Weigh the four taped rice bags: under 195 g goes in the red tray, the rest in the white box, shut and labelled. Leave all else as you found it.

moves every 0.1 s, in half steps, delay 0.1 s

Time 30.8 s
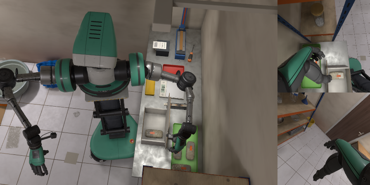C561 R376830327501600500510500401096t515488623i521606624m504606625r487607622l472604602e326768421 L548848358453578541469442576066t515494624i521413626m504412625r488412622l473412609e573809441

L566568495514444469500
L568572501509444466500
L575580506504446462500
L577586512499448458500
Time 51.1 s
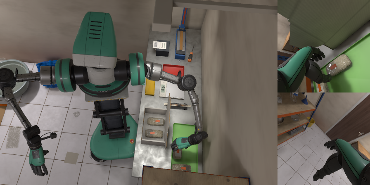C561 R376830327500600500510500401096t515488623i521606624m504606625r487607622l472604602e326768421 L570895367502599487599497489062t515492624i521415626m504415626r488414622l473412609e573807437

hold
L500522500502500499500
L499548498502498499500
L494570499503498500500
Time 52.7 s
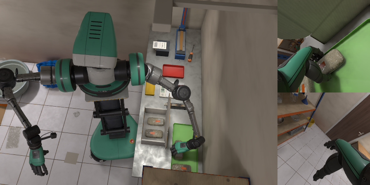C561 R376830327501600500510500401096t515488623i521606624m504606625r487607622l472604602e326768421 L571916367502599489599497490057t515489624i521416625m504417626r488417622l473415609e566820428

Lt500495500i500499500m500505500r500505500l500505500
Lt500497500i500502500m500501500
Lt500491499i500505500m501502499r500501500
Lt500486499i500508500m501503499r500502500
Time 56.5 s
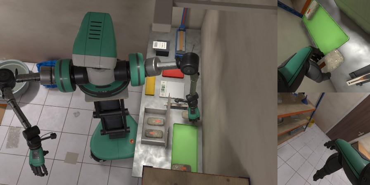C561 R376830327500600500510500401096t515488623i521606624m504606625r487607622l472604602e326768421 L597895432531589534503464593050t515485624i521419625m504420625r488422621l472423609e570760442

L467504628477530503500e516530531
L449504624478528514500e519548526
L440504623480522523500e521560524
L439506624482516529500e521572531
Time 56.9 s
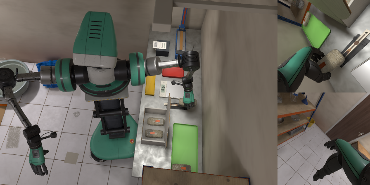C561 R376830327501600500510500401096t515488623i521606624m504606625r487607622l472604602e325768421 L589896458532594513522479595050t515485624i521419625m504420625r488422621l472423609e574768447

L443514623486510528500e519580541
L449522621488506524500e513586548
L459532601493502518500
L472540572496500511500
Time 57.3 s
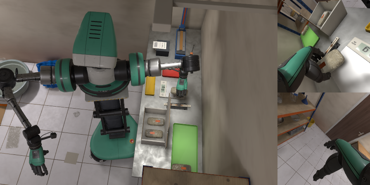C561 R376830327501600500510500401096t515488623i521606624m504606625r487607622l472604602e326768421 L577899481515599501531494595050t515485624i521419625m504420625r488422621l472423609e576785456

L485546536498498504500
L494550515
L498542501500498500500t499493499i500504500m500502500r500501500
Lt500501500i500501500m500501500r500501500
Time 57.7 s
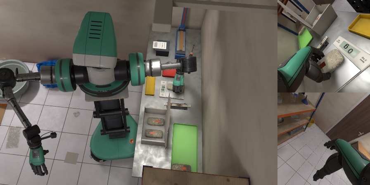C561 R376830327501600500510500401096t515488623i521606624m504606625r487607622l472604602e325768421 L574909489511599499530497595050t515485624i521419625m504420625r488422621l472423609e576795462

L502506499i500499500m500499500r500499500l500499500
Lt501501500i500498500m500498500r500498500l500498500
Lt500501500i500497500m500497500r500497500l500497500
Lt500502500i500497500m500497500r500497500l500496500
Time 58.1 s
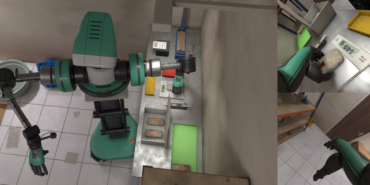C561 R376830327501600500510500401096t515488623i521606624m504606625r487607622l472604602e326768421 L574910489512599500530497595055t515488624i521417625m504418625r488420621l472421609e576795462

Lt500509500i500492500m500492500r500491500l500488500
Lr500491500l500489499
Lt500506500i500496500
Ll500498499
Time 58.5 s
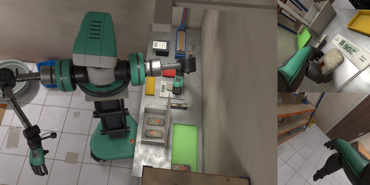C561 R376830327500600500510500401096t515488623i521606624m504606625r487607622l472604602e326768421 L574910489512599500530497595070t515496624i521410625m504411625r487411621l473411609e576795462

L500496500498500501500
L501494502496500505500
L501492502495500506500
hold
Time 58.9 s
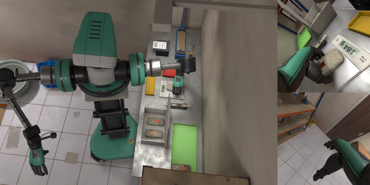C561 R376830327500600500510500401096t515488623i521606624m504606625r487607622l472604602e326768421 L574910489510600498530499596072t515497624i521410625m504411625r487410621l473411609e575796463

hold
hold
L500504500t500495500i500505500m500504500r500504500l500501500
L500506500m500505500r500506500l500503500
L500506500t500495500i500505500m500505500l499502500
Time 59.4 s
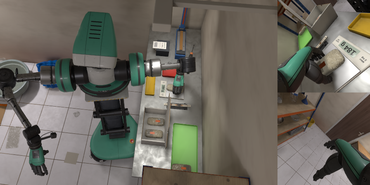C561 R376830327501600500510500401096t515488623i521606624m504606625r487607622l472604602e326768421 L574910489509600497530500596065t515493624i521414625m504414625r488413621l474415610e575796463

Lt500496500i500505500m500505500r500505500l499499499
Lt500496500i500505500m500505500r500505500l499497498
Lt500496500i500505500m500505500r500505500l499495498
Lt500496500i499500500m500505500r500505500l499492498
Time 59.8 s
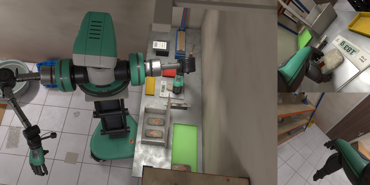C561 R376830327500600500510500401096t515488623i521606624m504606625r487607622l472604602e326768421 L574910489509600497530500596056t515489624i521418625m504419626r488419621l474418611e575796463

Lt500501500i500499500m500505500r500505500
Lt500496500i500502500m500501500
Lt500490499i500506499m501501499r500501500
Lt500483498i500508499m501502499
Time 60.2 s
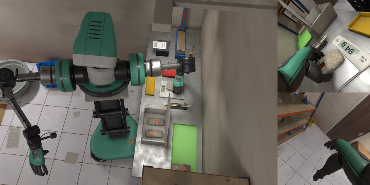C561 R376830327501600500510500401096t515488623i521606624m504606625r487607622l472604602e326768421 L574910489509600497530500596054t515489625i521419625m504422626r487423621l472410609e575796463

L500494500r500501500
L499472498t500485498i500508499m500505499
L496448501500504497500i500509499
L475440504504514492500r500502500
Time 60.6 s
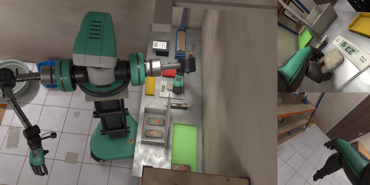C561 R376830327500600500510500401096t515488623i521606624m504606625r487607622l472604602e326768421 L574907489509600497530500595050t515486624i521421625m504422625r487422621l472410609e576793461

L452448509506526488500m500505499
L429462509509538486500
L417472510512544483500
L412484509516548481500
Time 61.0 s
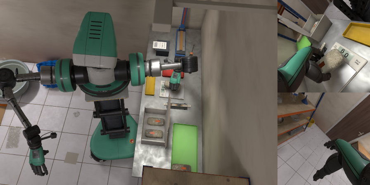C561 R376830327500600500510500401096t515488623i521606624m504606625r487607622l472604602e326768421 L562897490519598500551490586049t515486624i521421625m504422625r487422622l472410609e576785456

L414494510518548481500
L420500508521548484500
L428502504523548487500
L440504503524548489500
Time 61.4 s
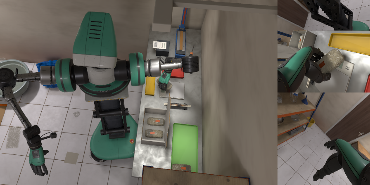C561 R376830327500600500510500401096t515488623i521606624m504606625r487607622l472604602e326768421 L546897492531595505573473562049t515486624i521421625m504422625r487422622l472410609e576781453

L451504505528546491500
L466502505530544493500
L480500503532544496500
L493498500532544499500
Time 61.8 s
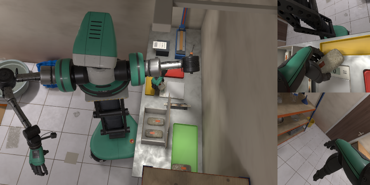C561 R376830327500600500510500401096t515488623i521606624m504606625r487607622l472604602e326768421 L540897493538592511585460534049t515486624i521421625m504422625r487422622l472410609e576778451

L503496500532544503500
L517492500533544510500
L529488498533546517500r501503500
L539486495535542523500
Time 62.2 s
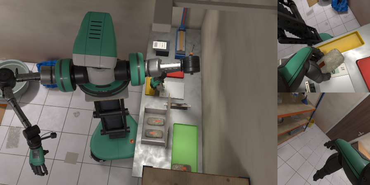C561 R376830327500600500510500401096t515488623i521606624m504606625r487607622l472604602e326768421 L542896493539590521592462493049t515486624i521421625m504422625r488423622l472410609e575773444

L544486492536538531500
L544490492531530534500
L546494495523524533500
L547500499513510533500
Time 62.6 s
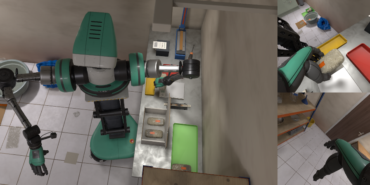C561 R376830327500600500510500401096t515488623i521606624m504606625r487607622l472604602e326768421 L549895492526591531593484468049t515486624i521421625m504422625r488423622l472410609e573770441

L547504499505496534500
L544506499497478530500
L544504502490466523500
L543504507485456516500
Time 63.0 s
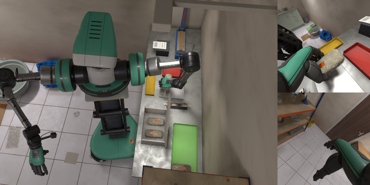C561 R376830328501600500510500401096t515488623i521606624m504606625r487607622l472604602e325768421 L558896492505594533596505474049t515486624i521421625m504422625r488423622l472410609e575771452

L542504516483452510500
L538504524484448505500
L534502532484444499500
L532500539488442497500
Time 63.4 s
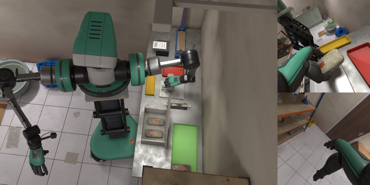C561 R376830327501600500510500401096t515488623i521606624m504606625r487607622l472604602e325768421 L566897496488597519599510512049t515486624i521421625m504422625r488423622l472410609e575778458

L530498543490442493500
L525498546493442490500
L521496551497442490500
L518494557499440488500
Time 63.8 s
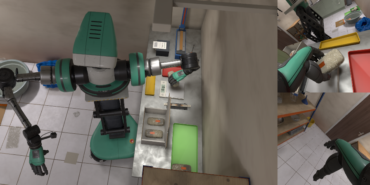C561 R376830327501600500510500401096t515488623i521606624m504606625r487607622l472604602e325768421 L571897505487599509587507549049t515486624i521421625m504422625r488423622l472410609e576789462

L516494561500440487500
L511496564502438486500
L506500568502438486500e481564544
L502506572501436484500e473558561
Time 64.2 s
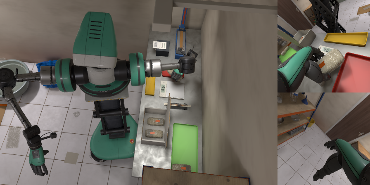C561 R376830327501600500510500401096t515488623i521606624m504606625r487607622l472604602e325768421 L574896515493600505564501577049t515486624i521421625m504422625r488423622l472410609e573803467

L500512576498436481500e464554572
L497526572496438481500
L495540569494442479500
L493556550495456484500
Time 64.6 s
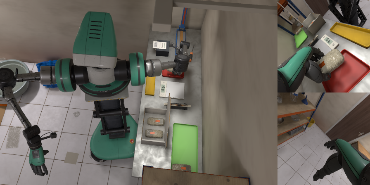C561 R376830327501600500510500401096t515488623i521606624m504606625r487607622l472604602e326768421 L575900529503600502527498596049t515486624i521421625m504422625r488423622l472410609e564814482

L494566532496472488500
L498568514
L498562507t501489499i500506500m500503500r500502499
L500538503t500496500i500502500m500501500r500501500
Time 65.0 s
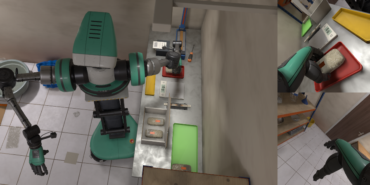C561 R376830328501600500510500401096t515488623i521606624m504606625r487607622l472604602e326768421 L574912534510599500511499599049t515486624i521421625m504422625r488423622l472410609e553823492

L498514501500498500500t500501500i500499500m500499500r500499500
Lt499501500i500499500r500498500l500499499
Lt500502500i500498500m500498500r500498500l500498499
Lt500502500i500498500m500497500r500497500l500496499
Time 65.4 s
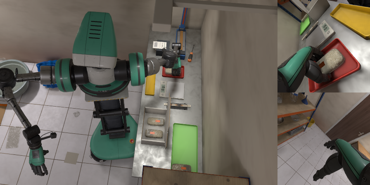C561 R376830327501600500510500401096t515488623i521606624m504606625r487607622l472604602e326768421 L574916534510599500510499600053t516489624i521419625m504421625r488421622l473411609e551824494

Lt500504500i500495500m500494500r500493500l499493497
Lr500493500l499495498
L500500500m500495500l500499500
Ll501503501
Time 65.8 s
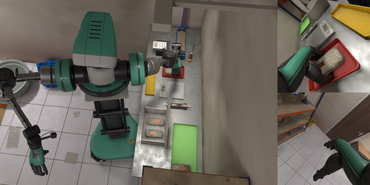C561 R376830327500600500510500401096t515488623i521606624m504606625r487607622l472604602e326768421 L574916535510599500510499600062t515492624i521414625m504416625r488414622l472405607e551824494

Lm500496500l500503501
Lt499500500l500503501
Lm500496500l500503501
Lm500496500l500503501
Lt500502500
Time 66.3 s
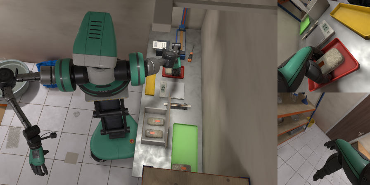C561 R376830327501600500510500401096t515488623i521606624m504606625r487607622l472604602e326768421 L574916535510599500510499600061t515491624i521414625m504415625r488414622l473410609e551824494

Lm500496500
L500486500t500507500i500495500m500491500r500495500l500496499
L500458497502500499500t500509500m500489499l500495499
L506434491504498499500t500510499m501489499
L516420478508494497500t500508499m500497500
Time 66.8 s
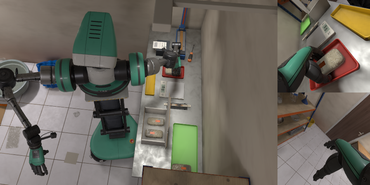C561 R376830328501600500510500401096t515488623i521606624m504606625r487607622l472604602e326768421 L574911534511599501510498600074t515497625i521410625m504406625r488409622l472408608e558819489

L524428462512490493500t500501500m500503501
L528446444516486488500t500497500
L532470426522482486500m500503500
L533486407525478483500
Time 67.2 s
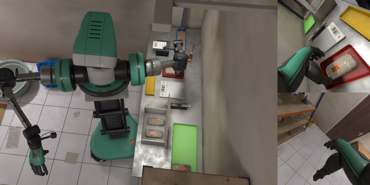C561 R376830327500600500510500401096t515488623i521606624m504606625r487607622l472604602e326768421 L580898524518597514500486599075t515499624i521409625m504408625r488409622l473408608e572804473

L533494395528474484500m500501500
L531498386528472487500
L529498380527472492500e502384436
L527498377523472497500e491394449
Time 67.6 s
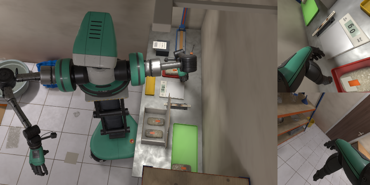C561 R376830327500600500510500401096t515488623i521606624m504606625r487607622l472604602e326768421 L588898503523590536480468593074t515498624i521409625m504409625r488409622l473408608e576782456

L522494373519472506500e483402458
L519492370516472511500
L515488364511474514500
L509486363508476517500
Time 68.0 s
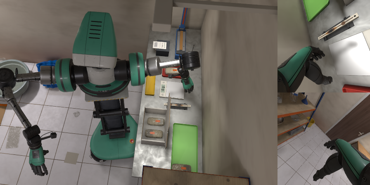C561 R376830327500600500510500401096t515488623i521606624m504606625r487607622l472604602e326768421 L591897481512587549466458584074t515498624i521409625m504409625r488409622l473408608e572764448

L503484362500478517500
L500484364493480518500
L496482365486484518500
L493482368479488516500
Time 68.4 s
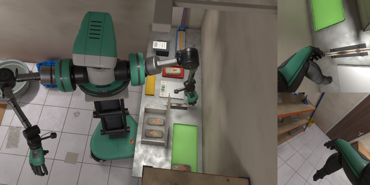C561 R376830327500600500510500401096t515488623i521606624m504606625r487607622l472604602e326768421 L592894453495587549460454579074t515498624i521409625m504409625r488409622l473408608e570757449

L488486368472492513500
L487492370467496513500
L483498368464502512500
L481502366466510511500e516564548
